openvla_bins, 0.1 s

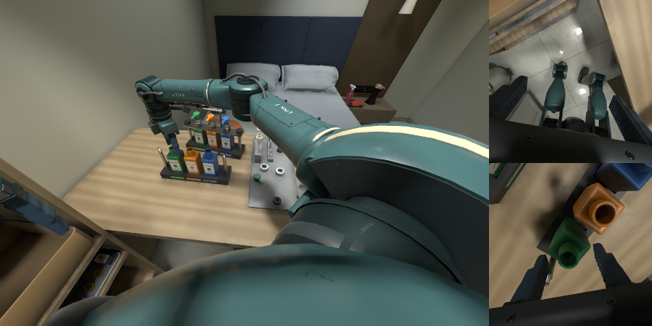R -270 -65 618, 0 71 71, 65 54 -53, 60. L -295 113 190, 0 71 71, 71 -50 50, 110. Base. Head -45 45. Camera 545, 0 -71 -71

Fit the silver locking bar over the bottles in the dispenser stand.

143 124 123 128 125 125 138 128 128 128 128 128 128 255 128 128 128 128 128
